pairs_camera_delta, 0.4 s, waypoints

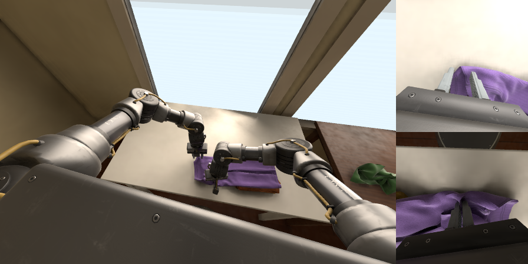R 92 267 755, 0 54 84, -100 7 -4, 5. L -1 151 818, 4 62 78, 100 2 -6, 38. Base. Head 14 54. Camera 787, 0 -58 -81

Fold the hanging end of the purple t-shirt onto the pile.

R: position x=+1 y=+1 z=+2 rotation rx=-0.1 ry=+0.2 rz=-0.1 grip=-1 | L: position x=+0 y=+1 z=+4 rotation rx=-0.1 ry=-0.1 rz=+0.0 grip=+3 | base forward=+0 left=+0 turn_left=+0.0 | head pan=+0.5 tilt=+0.0
